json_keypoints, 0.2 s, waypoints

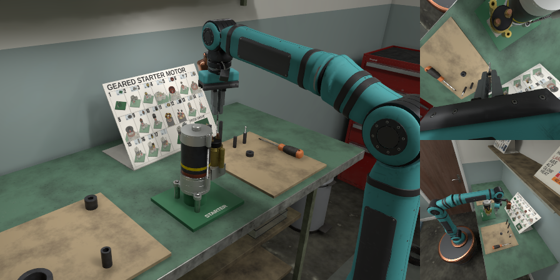R 619 -150 235, 0 -1 -100, 52 85 -1, 8. Base. Camera 8 739 654, 52 -73 -44, -80 -59 4
{"arm": {"points": [618.9, -148.3, 354.5, 611.6, -161.5, 234.7, 626.2, -137.9, 234.4]}, "base": [0.0, 0.0, 0.000]}

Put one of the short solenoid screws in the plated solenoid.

{"arm": {"points": [605.0, -94.8, 375.5, 600.0, -103.8, 255.5, 609.1, -85.7, 255.4]}, "base": [0.0, -0.2, 0.000]}
